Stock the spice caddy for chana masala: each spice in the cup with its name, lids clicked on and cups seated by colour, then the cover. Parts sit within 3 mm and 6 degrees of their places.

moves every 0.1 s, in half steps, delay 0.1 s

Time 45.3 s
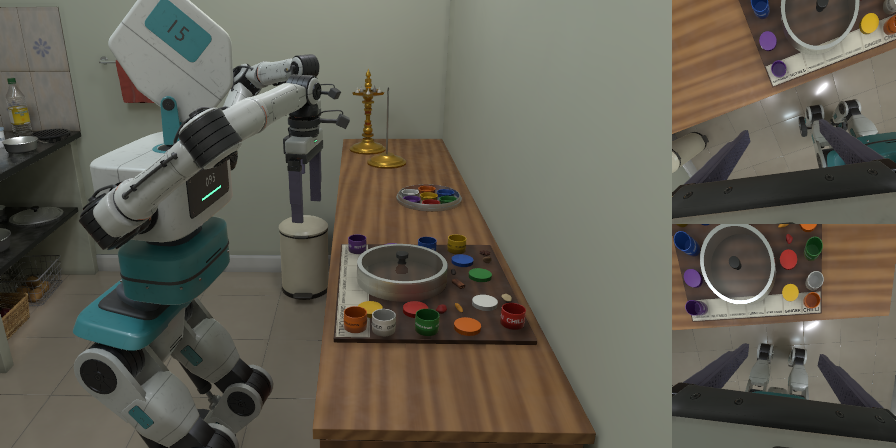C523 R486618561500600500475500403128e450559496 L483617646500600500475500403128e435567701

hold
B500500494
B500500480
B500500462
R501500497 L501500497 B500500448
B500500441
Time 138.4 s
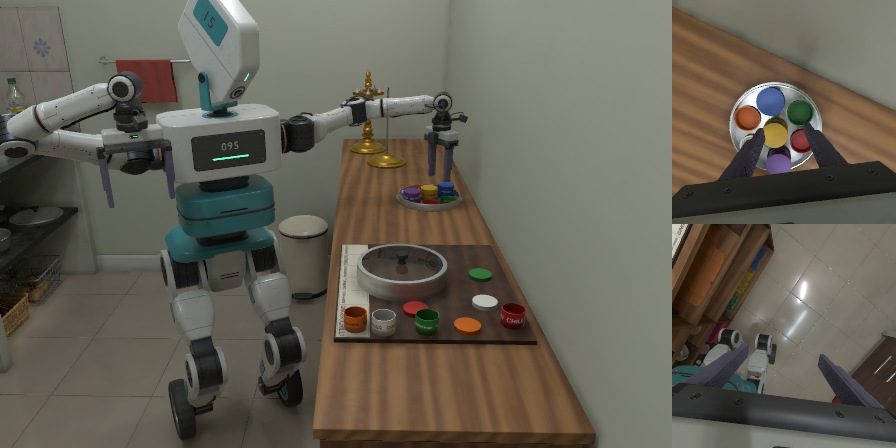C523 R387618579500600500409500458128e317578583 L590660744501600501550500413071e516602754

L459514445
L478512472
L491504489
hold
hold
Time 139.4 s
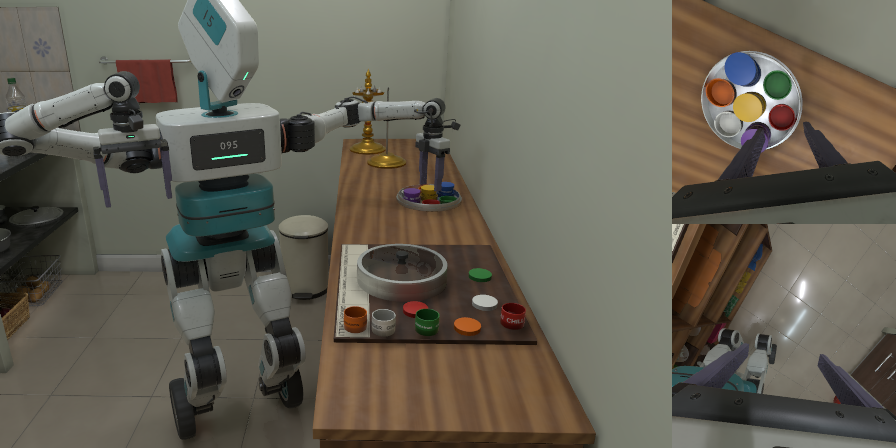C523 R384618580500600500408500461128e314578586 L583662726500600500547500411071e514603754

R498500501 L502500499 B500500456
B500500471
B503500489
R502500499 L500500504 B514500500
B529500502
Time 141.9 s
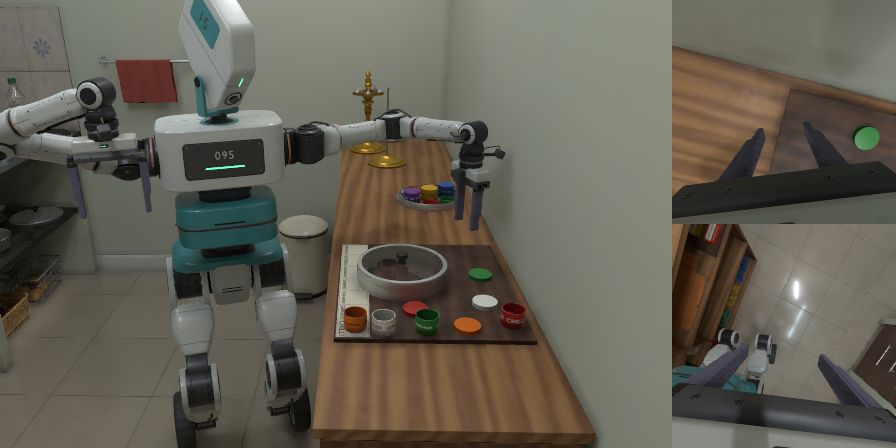C523 R378618560500600500404500473128e310578575 L596662638500600500535500406071e548602695

L502500390
L503500392
L503500392
L503500392
L503500395
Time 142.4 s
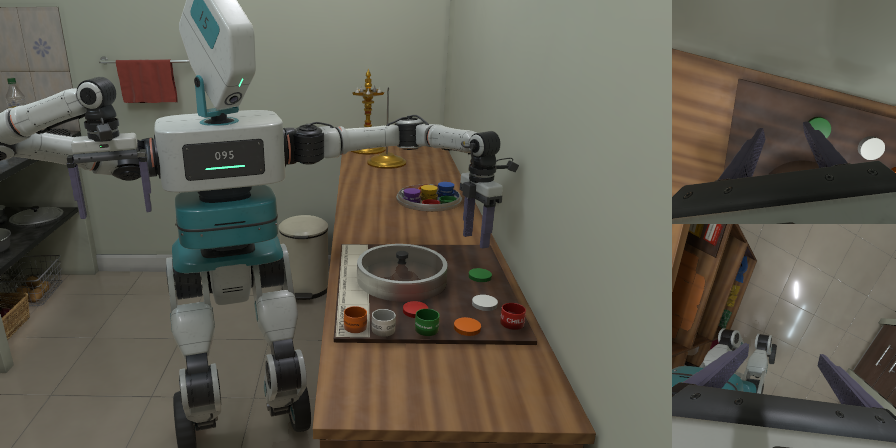C523 R378618560500600500404500473128e310578575 L596662608499600500535500406071e558603672

L503504411
L502508435
L502506466
hold
L500500500
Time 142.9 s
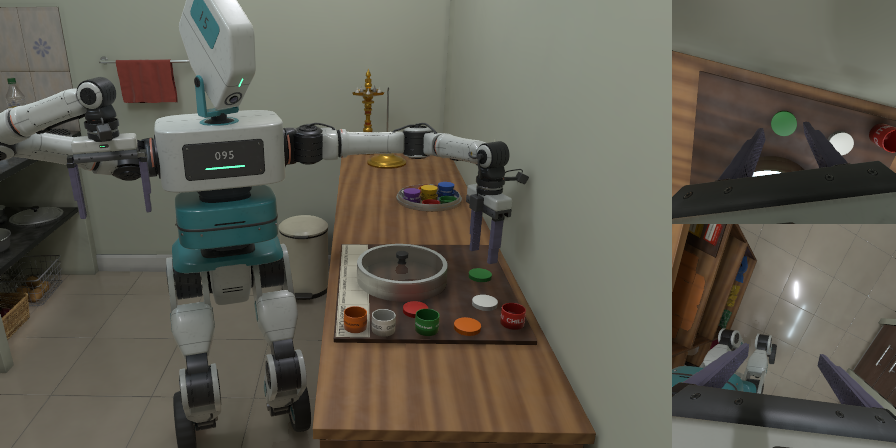C523 R378618560500600500404500473128e310578575 L597663594500600500535500406071e560604659

hold
hold
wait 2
L501500502
hold
hold
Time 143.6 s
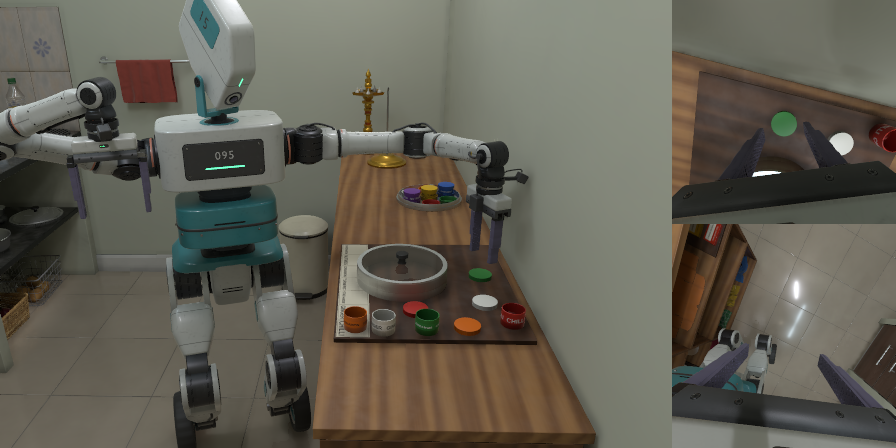C523 R378618560500600500404500473128e310578575 L597663594500600500535500406071e560604659

hold
L494530499
L491562496
L493570500
L497558499
L500534500
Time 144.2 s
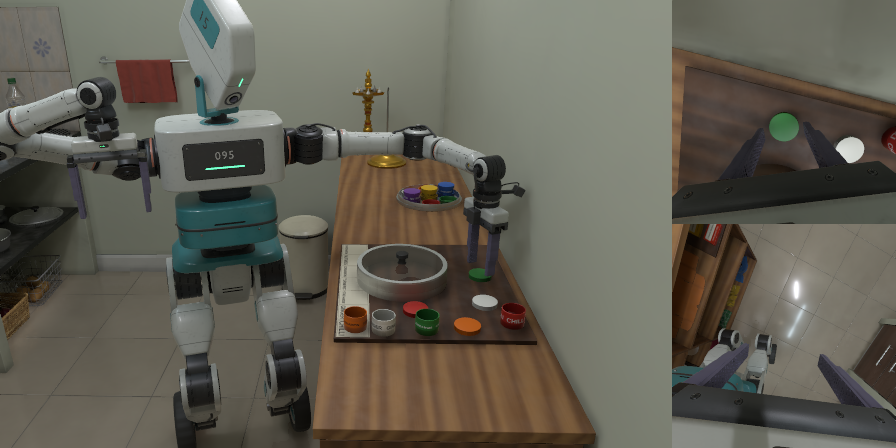C523 R379618560500600500404500473128e310578575 L596675594500600500535500406071e560606660

hold
hold
L500498500500500500481
hold
hold
hold
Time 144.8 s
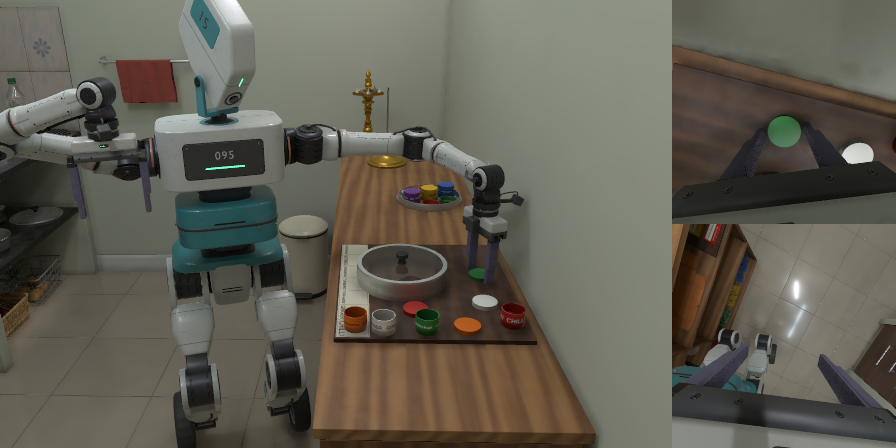C523 R378618560500600500404500473128e310578575 L596678594500600500535500406058e560606660

hold
hold
hold
L500500500500500500490
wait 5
L497474495
L492450486
L476438465
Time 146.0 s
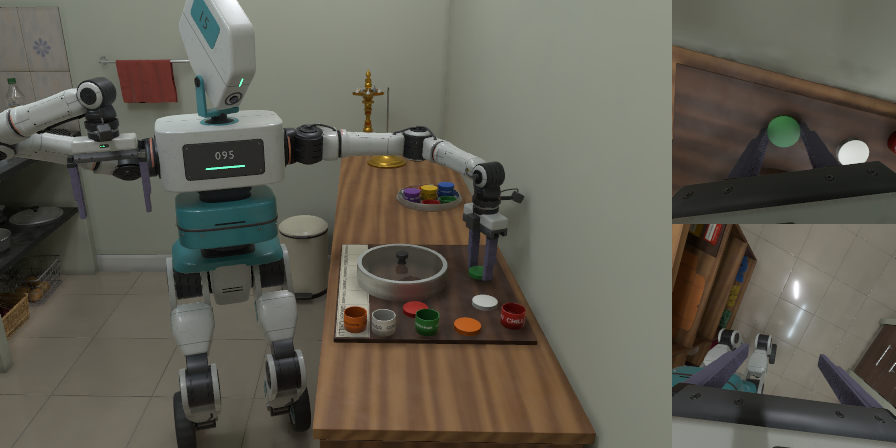C523 R379618560500600500404500473128e310578575 L595672592500600500535500406058e560606659

L462440443
Re500502500 L453456425e500490443
L448474417
L446488413
L446498413
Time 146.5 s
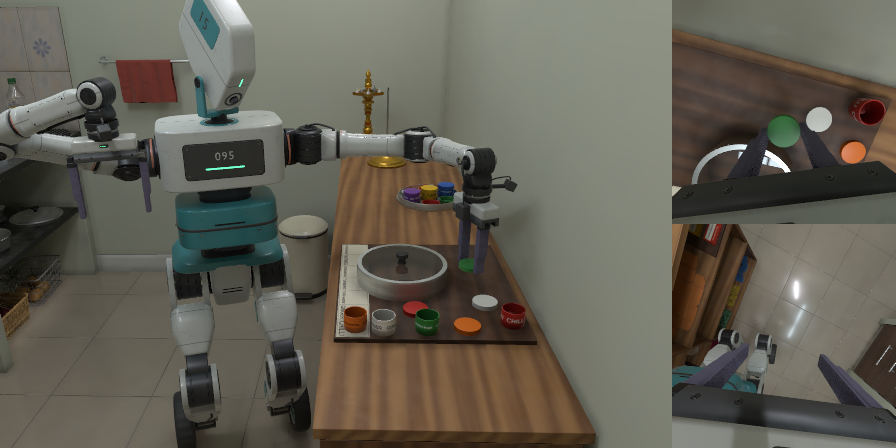C523 R378618560500600500404500473128e310578575 L582662573500600500535500406058e560604644

L445500412
L445500412
L445500412
L445500412
L445500412
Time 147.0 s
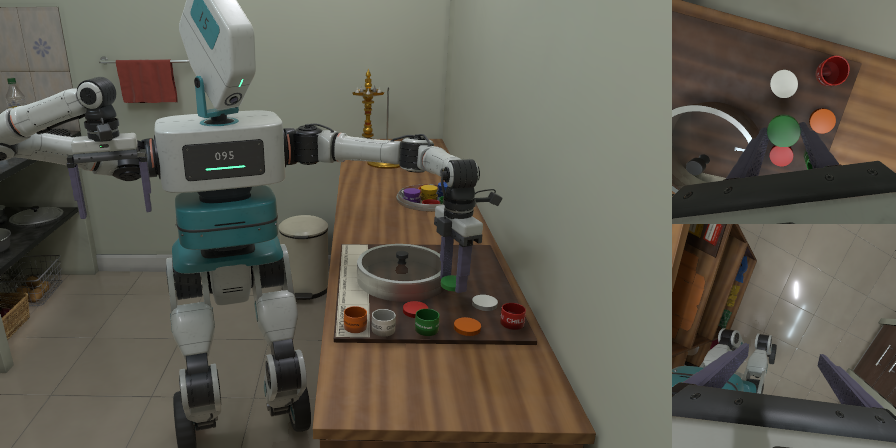C523 R379618560500600500404500473128e310578575 L567662549499600501535501406058e554604622

L447500415
L456500429
L466500446
L481500469
hold
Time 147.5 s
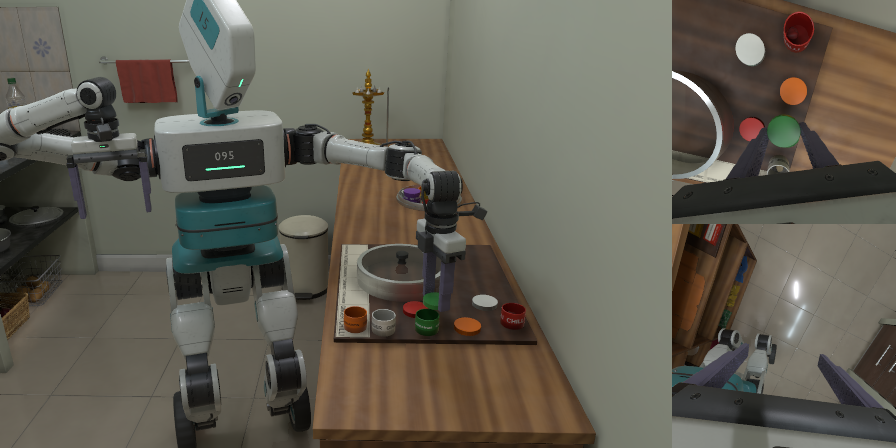C523 R378618560500600500404500473128e310578575 L556662532500600500535500406058e544603606

hold
hold
L488504496
L479510492
L480522494
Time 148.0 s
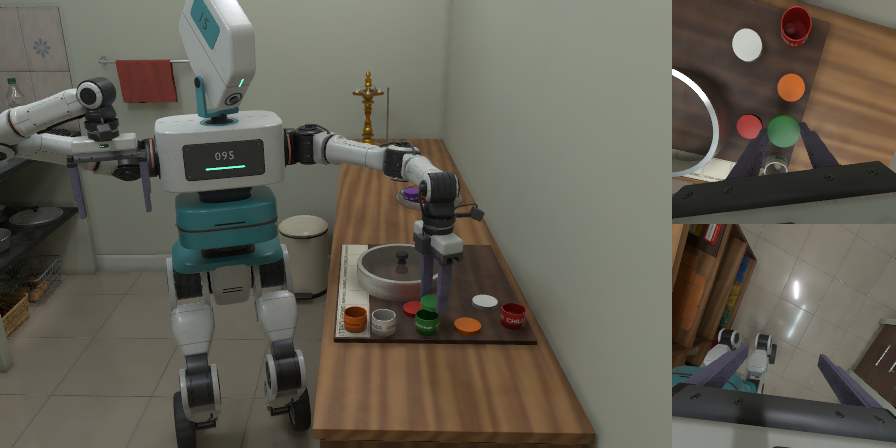C523 R379618560500600500404500473128e310578575 L555663532500600500535500406058e544604606

L486534497
L493534497
L499528498
L500524500
L501526502
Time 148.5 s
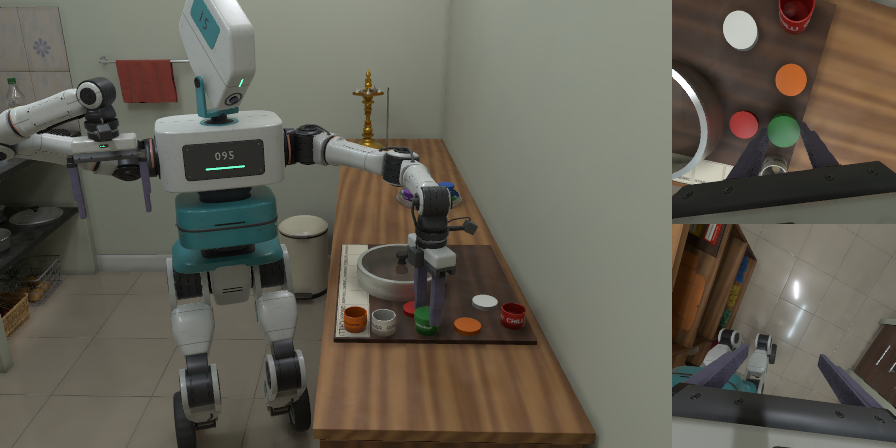C523 R378618560500600500404500473128e310578575 L552670531500600500535500406058e543607605

L501528502
hold
hold
L501512502
L502496503
L503470512500496500500
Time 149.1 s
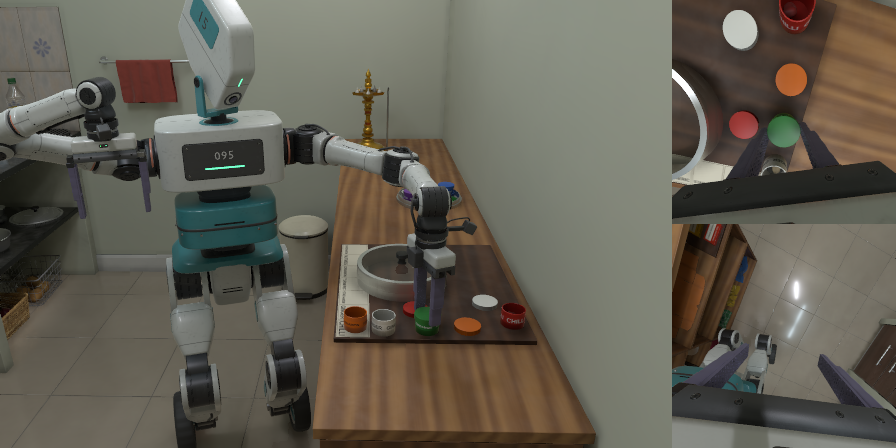C523 R378618560500600500404500473128e310578575 L552670531500600500535500406058e544607605

L506444525500490500500
L511434547500486500500
L517442572500484500500
L520458593501482502500
L522476607501480502500
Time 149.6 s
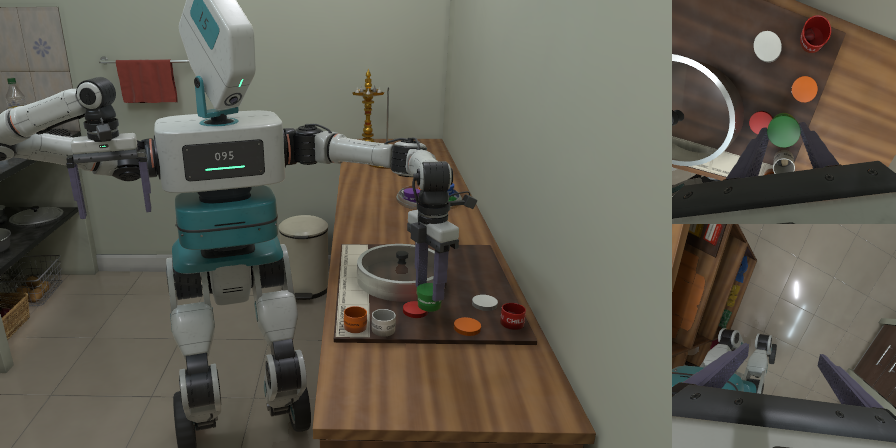C523 R378618560500600500404500473128e310578575 L555658541501600499544499410058e550603615

L524490610501480502500
L525498612501480502500
L525500612503480501500
L523500613503482501500
L523500613502482503500
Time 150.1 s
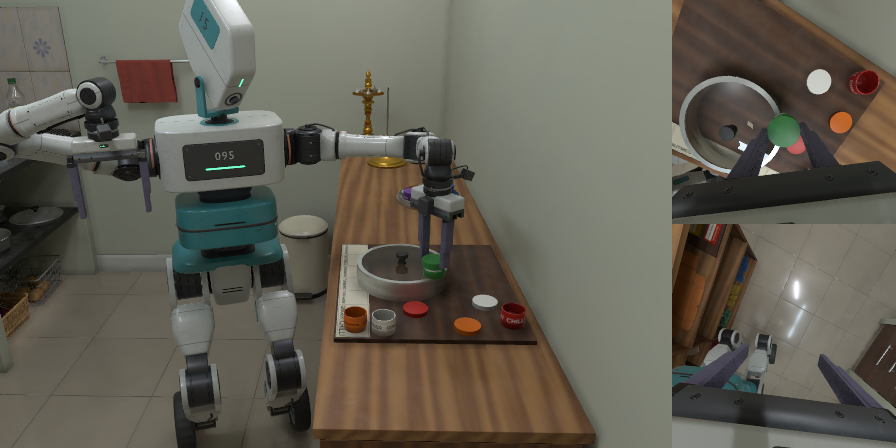C523 R379618560500600500404500473128e310578575 L561654570501600499559499420058e560603644

L525502612502480503500
L524502610501480502500
L524500610502482499500
L524500610502482499500e474500599
L526500609501480502500e468506593
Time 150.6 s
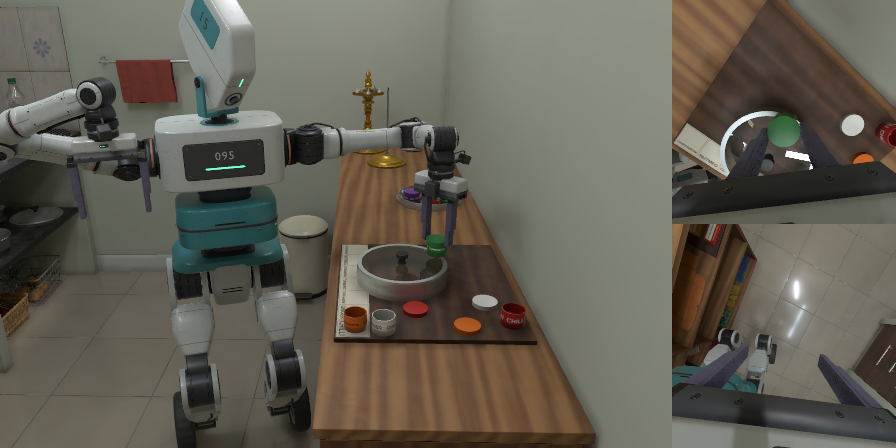C523 R378618560500600500404500473128e310578575 L569654603501600499574499433058e556603679

L526500609501480502500e463508589
L524500610501482502500e458504583
L524500610503482501500e450494578
L524500610502482499500e444484577
L524500610502480499500e438468574
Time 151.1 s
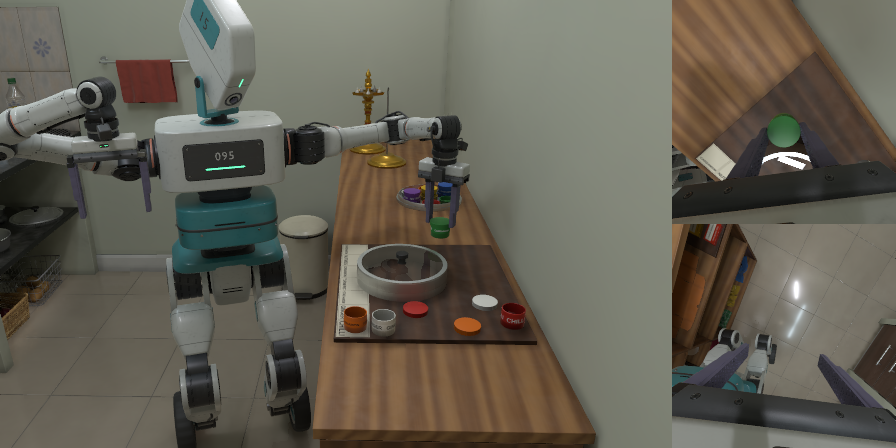C523 R379618560500600500404500473128e310578575 L575654633500600500585500447058e544602702

L525500612500480500500
L527498611500482500500
L526500609502482499500
L524500610503480501500e456502535
L524500610503480501500
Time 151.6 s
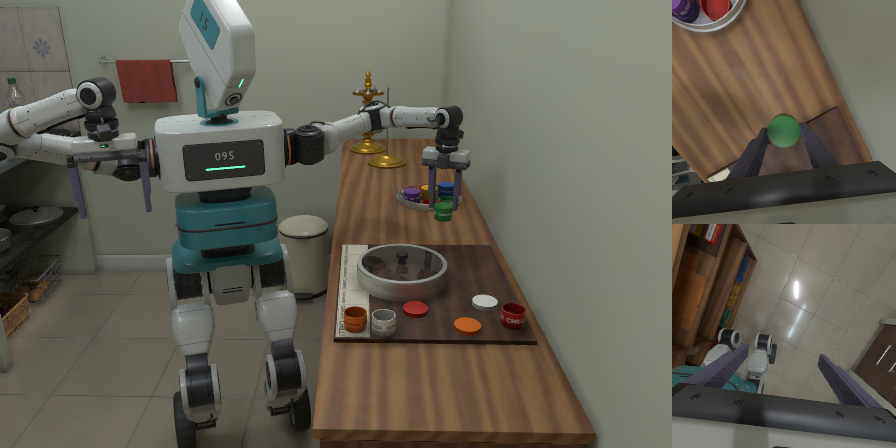C523 R378618560500600500404500473128e310578575 L582654660500600499592500461058e531598715

L526500609502482499500
L526500609502482499500
L524500610500480500500e475504516
L524500610502480499500e481506512
L524500610502482499500
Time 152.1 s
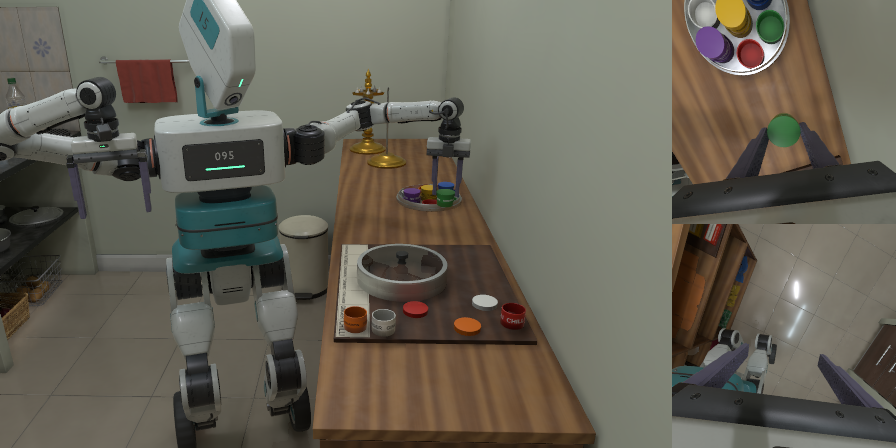C523 R378618560500600500404500473128e310577575 L589654693499600499598500481058e520599722

L526500609502482499500
L526500609502480499500
L526500609502480499500
L526500609502482499500e524498485
L525504605502482499500
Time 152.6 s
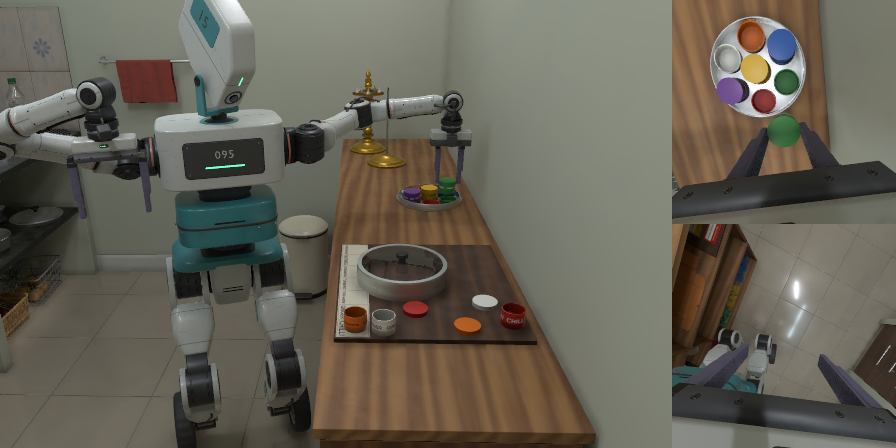C523 R378618560500600500404500473128e310578575 L596654723499600499600501499058e523597720

L522514585502484499500
L516522560503488498500
L510518531504494500500
hold
L502500499
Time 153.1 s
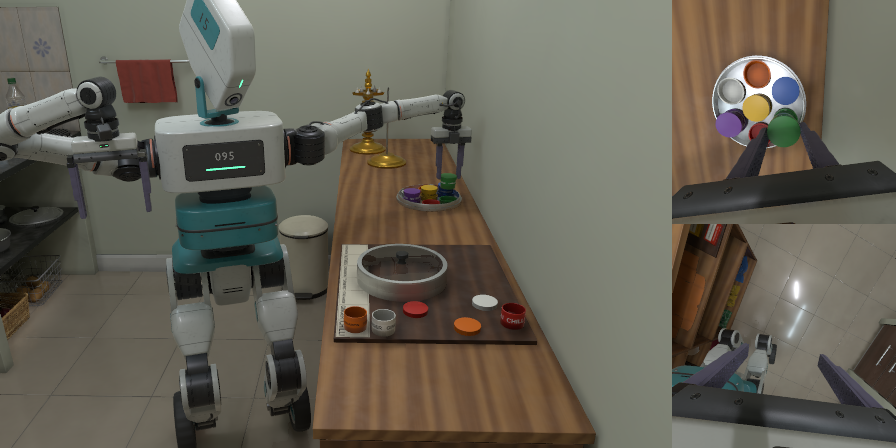C523 R379618560500600500404500473128e310578575 L600658740500600500600500509058e529598716

hold
L502502499
L503512493
L503526489
L502546492
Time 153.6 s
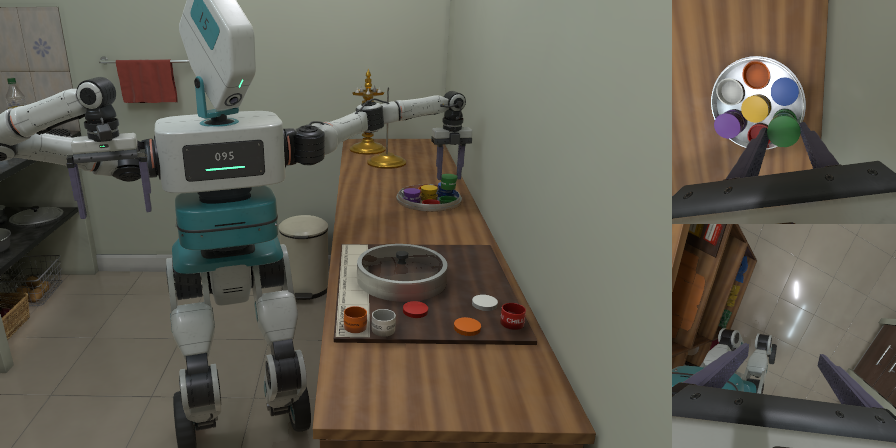C523 R378618560500600500404500473128e310578575 L600659740500600501600500509058e529599716

L501558497
L502550499
L500532500499500498500
L499514498
L500504500
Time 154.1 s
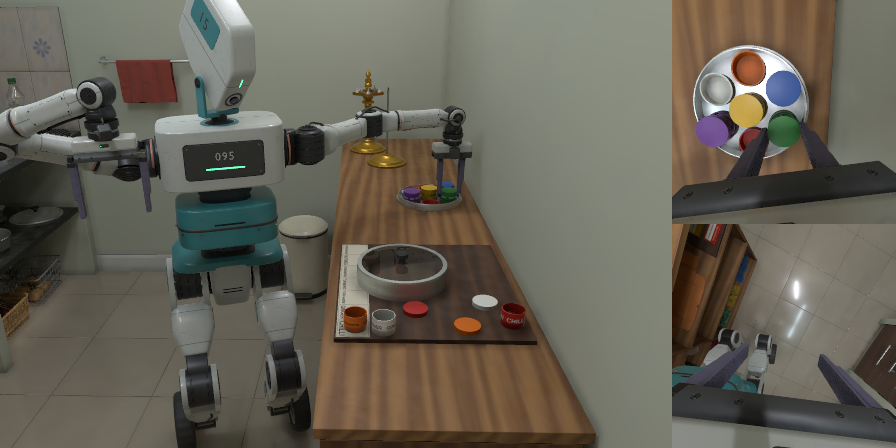C523 R379618560500600500404500473128e310578575 L600671739500600500600500509058e528605717

hold
hold
L500500500500500500510
hold
hold
hold
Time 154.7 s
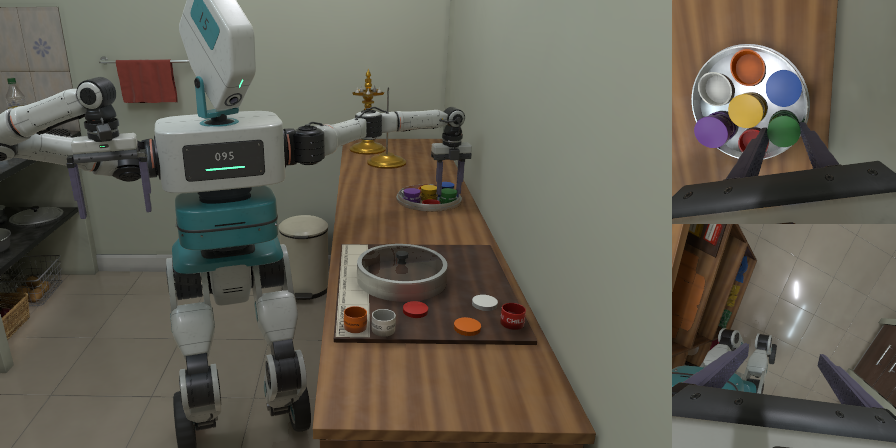C523 R378618560500600500404500473128e310578575 L600671738500600500600500509067e528605717

hold
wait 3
L500474496
L496446486500500500503
L488430458e478472514
L481434432e469476519
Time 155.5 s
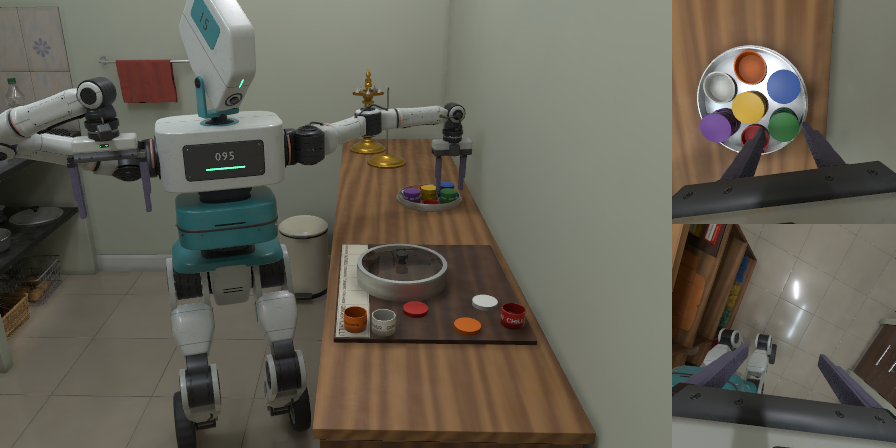C523 R379618560500600500404500473128e310578575 L599664736500600500600500509068e526600718

L475452412e469484519
L473472399501500502500e472494515
L471488393e479500511
L470498391e490506506
L470502391
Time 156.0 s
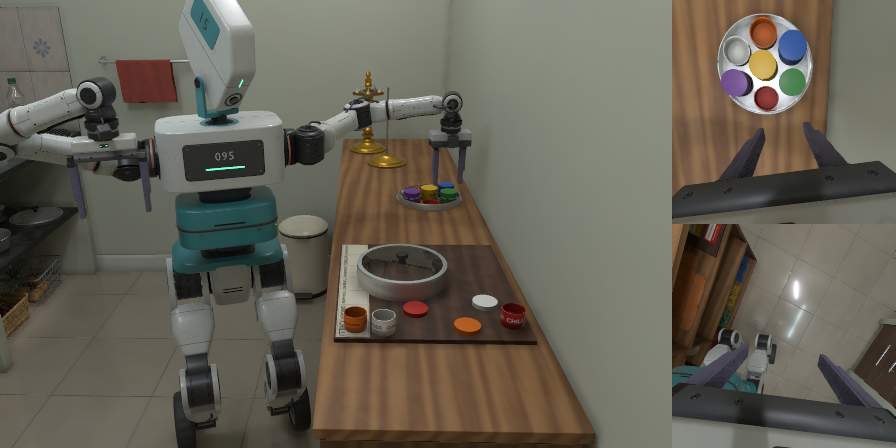C523 R378618560500600500404500473128e310578575 L593654711500600502600500509071e519598722

L472502390498500501500
L471500389
L470500391e523506488
L470500391e527508486
L472502390500500500500e536500478
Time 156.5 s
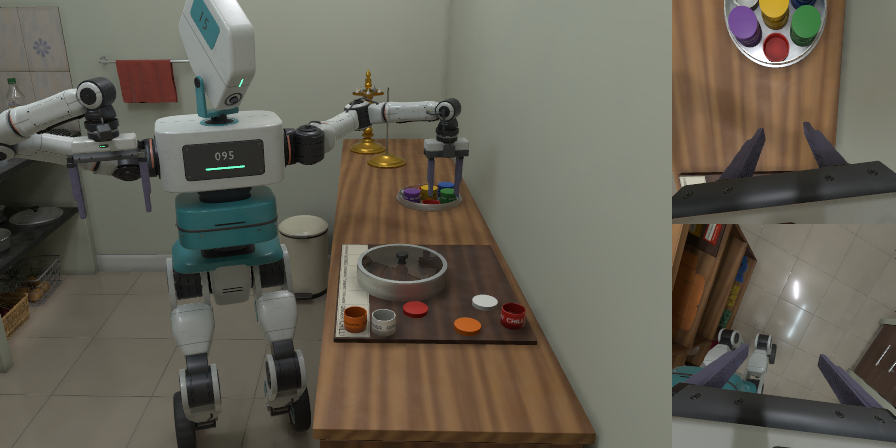C523 R378618560500600500404500473128e310578575 L584654682500600502600500509071e523599720

L470502391e541496472
L471500393e547498466
L472498395e549500462
L471500393e552500456
L471500393e556500446
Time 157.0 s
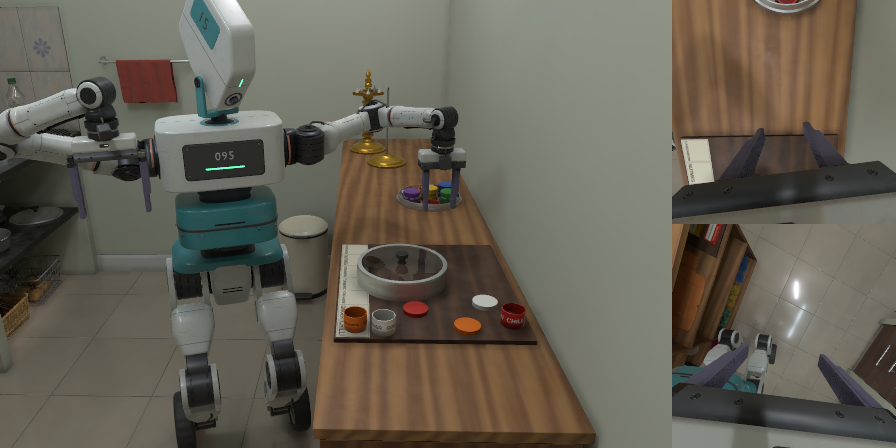C523 R379618560500600500404500473128e310578575 L577654655500600503600499509071e533598713

L471500393500500500500e560506437
L471500393
L473500392
L471502393
L471500393501500502500
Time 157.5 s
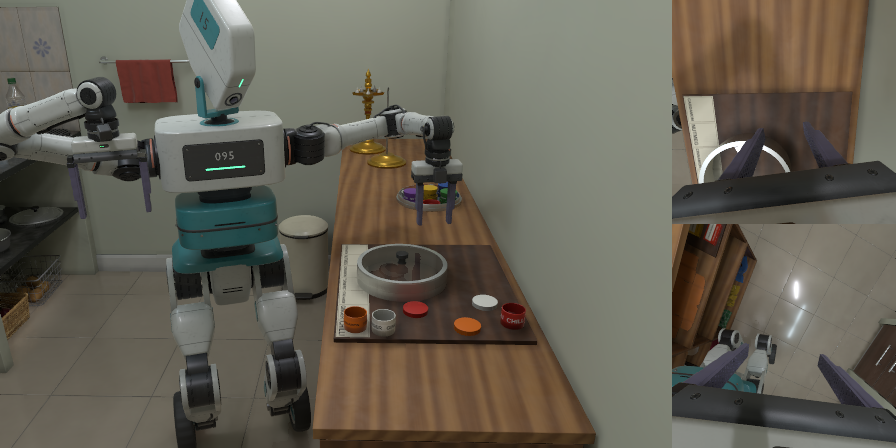C523 R378618560500600500404500473128e310578575 L568654623500600503600499509071e551600690

L471500393
L471500393
L472500395
L471500393
L471500393
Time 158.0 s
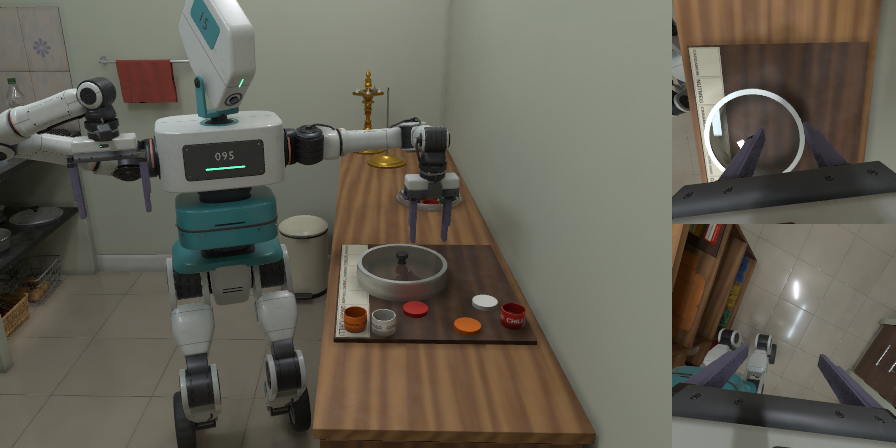C523 R378618560500600500404500473128e310578575 L560655594499600504600500509071e560605661

L471500393e502510390
L471500393e493504391
L471502393e485502394
L472512395500500500500
L475524403
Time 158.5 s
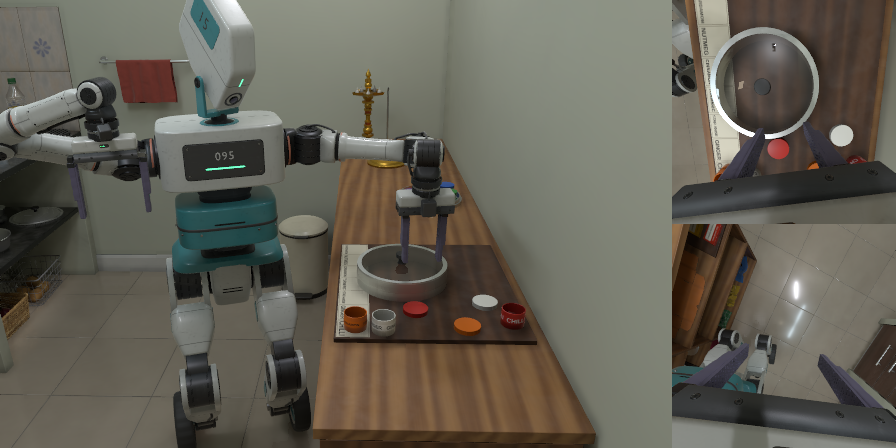C523 R378618560500600500404500473128e310578575 L552655565499600505600500509071e557607631

L481538427499500498500
L489544455
L497530480
L501512494
hold
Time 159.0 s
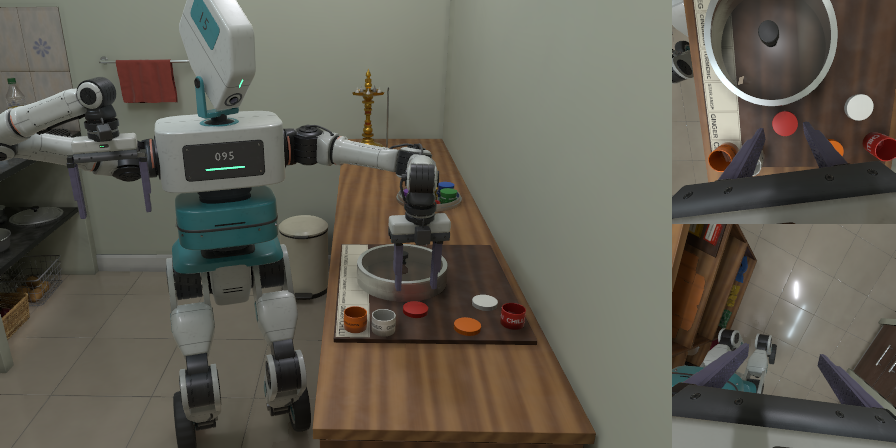C523 R379618560500600500404500473128e310578575 L548663551500600505600500510071e553609621

hold
L500532500
L500562500
L500570500
L500558500
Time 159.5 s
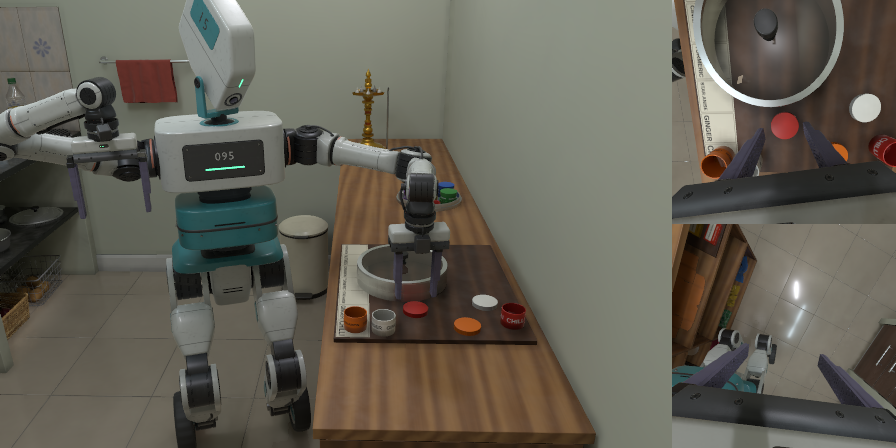C523 R379618560500600500404500473128e310578575 L548672551500600505600500509071e553613622

L500534500
hold
hold
L500498500500500500481
hold
hold
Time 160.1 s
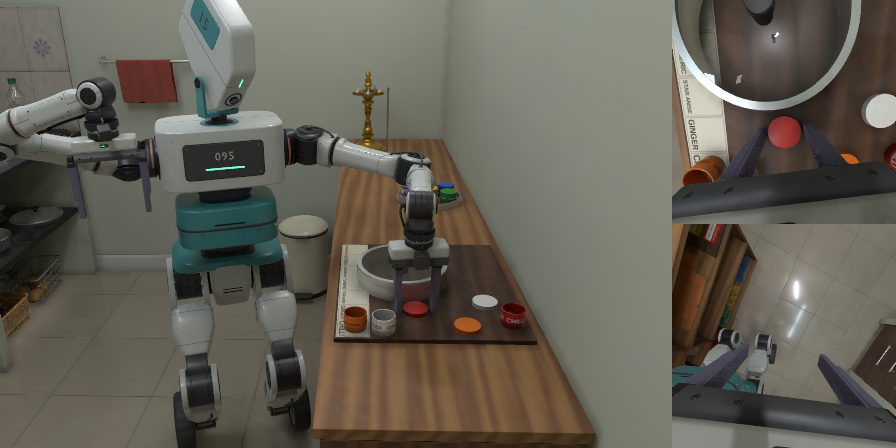C523 R378618560500600500404500473128e310578575 L548678551500600505600500509071e553615623

hold
hold
hold
hold
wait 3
L500468500500500500490
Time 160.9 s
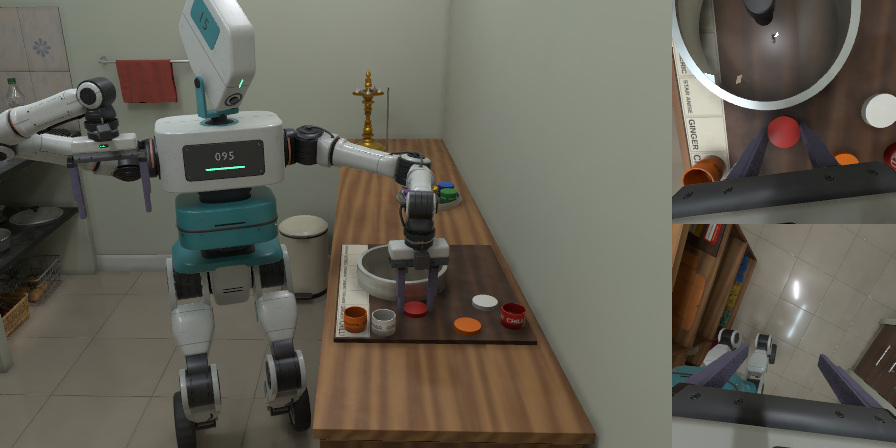C523 R378618560500600500404500473128e310578575 L548678551500600505600500509058e553615623

L500434500
L500418500
L500428500
L500456500
L500484500
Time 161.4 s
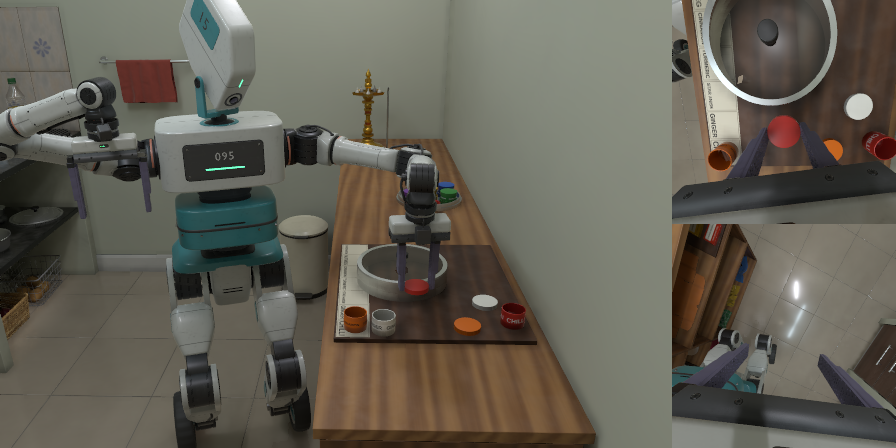C523 R378618560500600500404500473128e310578575 L548661551500600505600500509058e553609621

hold
hold
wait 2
B500500495
B500500481
L497500499 B500500463
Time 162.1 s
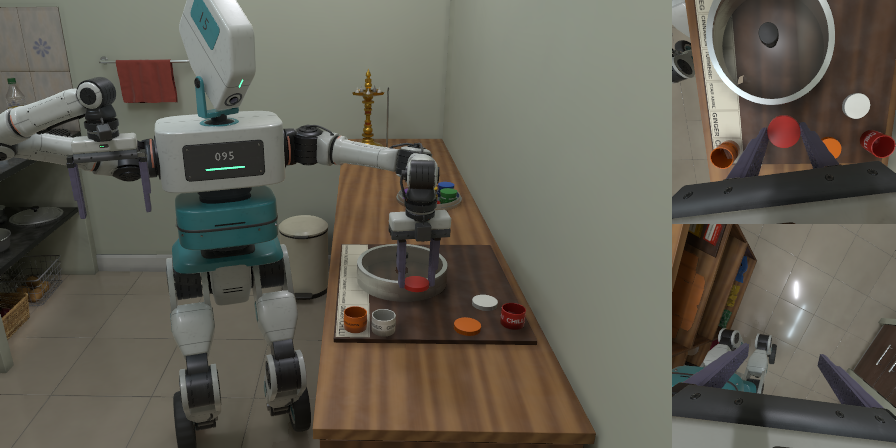C523 R378618560500600500403500475128e308578578 L547661550500600505600500508058e552609618

L496500498 B500500449
R498500501 B500500444
R498500501 B500500448
B499500460
B500500478
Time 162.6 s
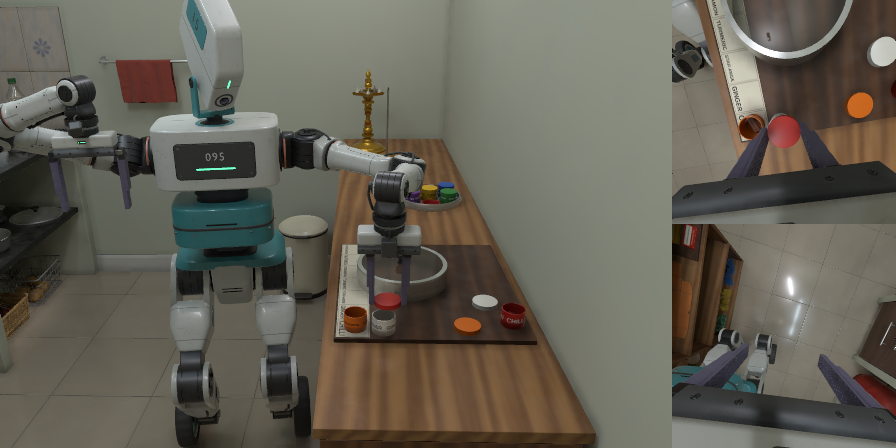C523 R362618570500600500400500493128e297578600 L526661528501600505599500490058e544609594

B505500490
R503500498 L503500501 B518500488
B532499479
B540499473
B536499475
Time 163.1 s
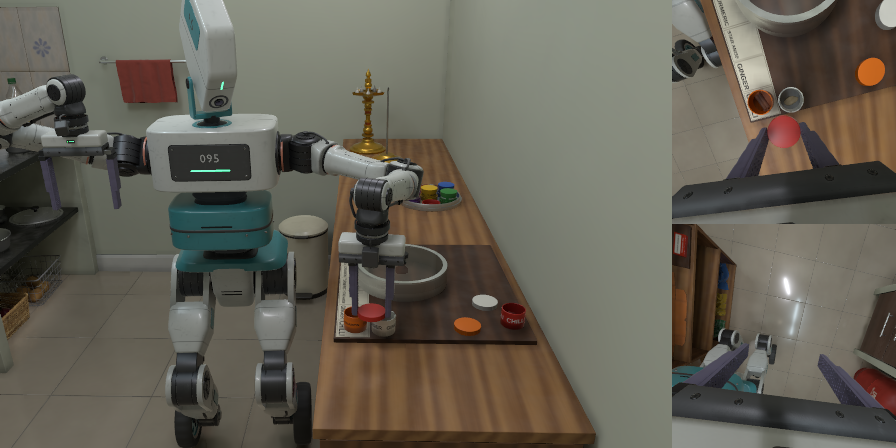C523 R357618565500600500400500500128e294578597 L518660512501600504599500483058e541609575

R499500503 B522500485
R500498504 L502498503
hold
hold
hold
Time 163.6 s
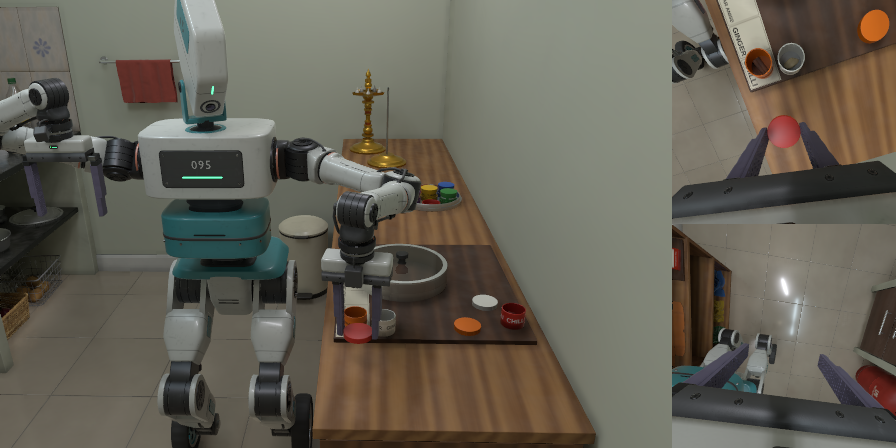C523 R354618560500600500400500503128e293578595 L513660501501600504598500479058e539609566

hold
hold
L513478506500512500500
L529456513500524500500
L554458523500530500500
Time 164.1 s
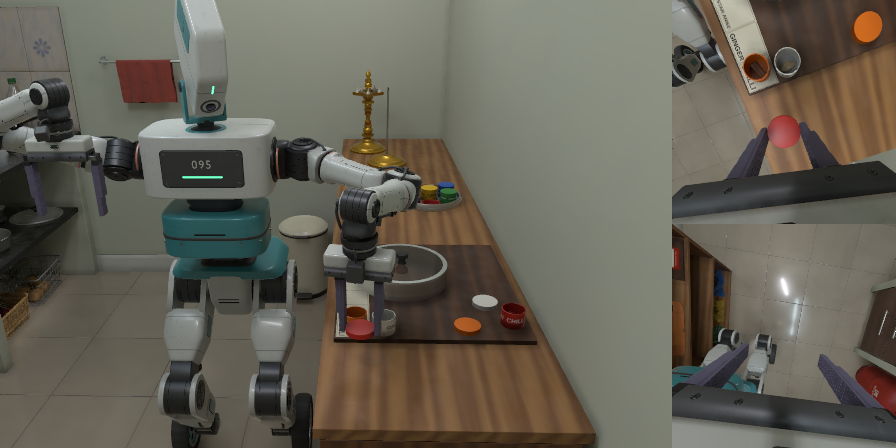C523 R354618560500600500400500503128e293578595 L516656502502600504596500471058e540607568

L574474532500534500500
L586488536500538500500
L589496537502538499500
L589500537502538499500
L587500538500538500500
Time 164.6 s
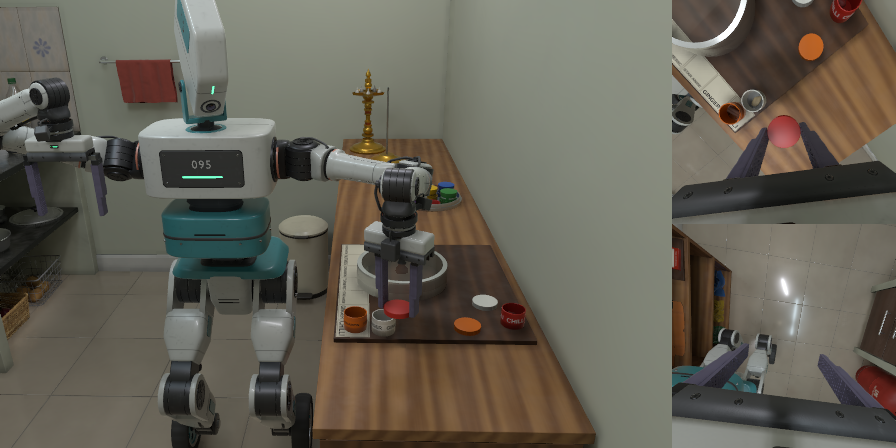C523 R354618560500600500400500503128e293578595 L539653511503600504580500440058e549605580

L587500538500538500500
L589500537502538499500
L588500535502538499500
L587500538500538500500
L587500538499538498500
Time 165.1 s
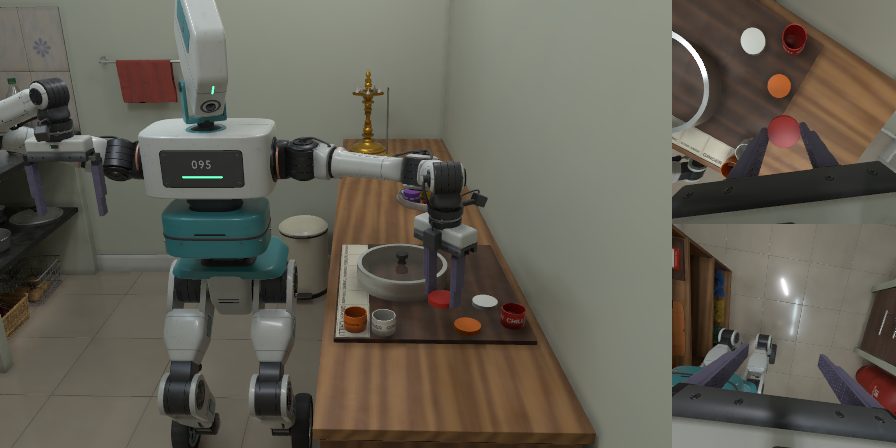C523 R354618560500600500400500503128e293578595 L560652520504600503557500418058e553605589

L587500538499538498500
L586500536502538499500
L588500535502538499500
L589500537501538497500
L586500536499538498500
